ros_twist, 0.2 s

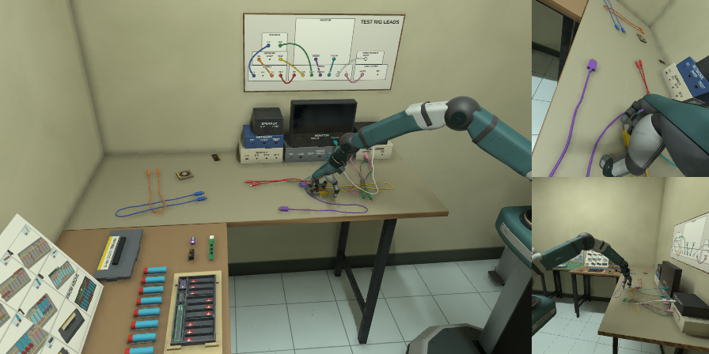R 596 -410 847, -18 11 -98, 78 -58 -21, 44, tips 15 6 120, 15 88 121, 7 43 74. Base. Camera 965 763 1633, -10 -85 -51, -99 11 2

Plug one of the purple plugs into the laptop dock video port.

twist: {linear: {x: 0.040, y: 0.024, z: -0.031}, angular: {x: -0.02, y: -0.01, z: 0.06}}
gripper: {position: 0.044}
thumb: {thumb_x: 0.000, thumb_y: 0.000, thumb_z: 0.000}
index: {index_x: 0.000, index_y: 0.000, index_z: 0.000}
middle: {middle_x: 0.000, middle_y: 0.000, middle_z: 0.000}
cmd_vel: {linear: {x: 0.000, y: 0.000}, angular: {z: 0.00}}
